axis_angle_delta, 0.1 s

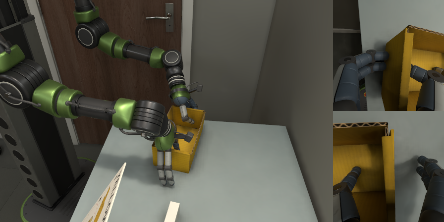R 590 -67 841, 22 -1 -97, 18 -98 5, 115, tips 0 -66 146, 12 65 147, -12 66 147. L 579 146 845, 52 -12 -84, 15 -96 23, 8, tips 0 16 128, 12 -8 130, -12 -10 129. Base. Camera 818 -578 1476, -35 72 -61, 90 43 -1

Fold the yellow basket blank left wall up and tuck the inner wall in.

right position: -0.3 -0.2 -1.6; rotation: -0.99 0.00 -0.16 4.0; gripper: 10.0; thumb: 0.0 0.5 0.2; index: 0.0 0.1 0.0; middle: 0.0 0.0 0.0
left position: 0.1 -0.1 -0.4; rotation: 0.99 0.17 0.00 8.4; gripper: 0.0; thumb: 0.0 -0.1 0.0; index: 0.0 0.7 -0.5; middle: 0.0 0.9 -0.5
base: 0.0 0.0 0.0
